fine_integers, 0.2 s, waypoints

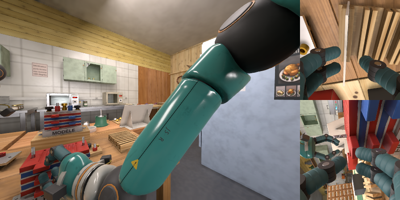R 442 257 117, 39 91 -13, -7 -11 -99, 11, tips 0 -14 143, 12 15 145, -12 15 145. L 484 565 149, -8 22 -97, -93 -36 0, 23, tips 0 21 146, 12 -20 147, -12 -20 146. Base. Head 1 1. Camera 199 1 294, 100 1 -3, 1 -100 0
44235,25665,11740,-16658,3658,-2886,1146,0,-1362,14276,1151,1495,14495,-1152,1493,14542,48384,56454,14857,-24684,16910,2935,2348,0,2078,14553,1152,-2004,14689,-1151,-1956,14625,0,0,0,143,252

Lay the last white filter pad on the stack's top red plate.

43450,24454,11940,-16651,3647,-2873,1771,0,-1762,14477,1152,1709,14602,-1152,1793,14642,48458,56728,14637,-24591,16914,3016,2378,0,2108,14562,1151,-2049,14610,-1152,-1991,14635,18,-16,1,143,252
